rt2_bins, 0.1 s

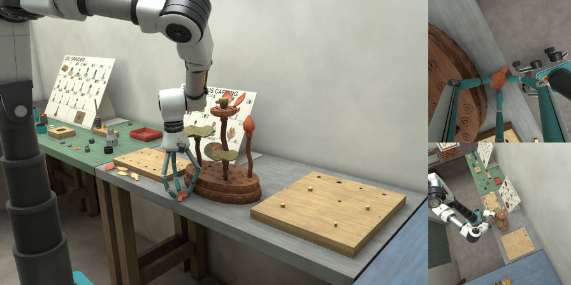R 367 -288 17, 1 -3 -100, -60 80 -3, 40, tips 0 -26 199, 23 13 200, -23 13 199. Base. Camera -303 -1208 543, 63 71 -31, 74 -68 -4

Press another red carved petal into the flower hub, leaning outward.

0 128 128 128 128 128 128 197 128 128 128 128 128 128 128 128 128 128 128 128
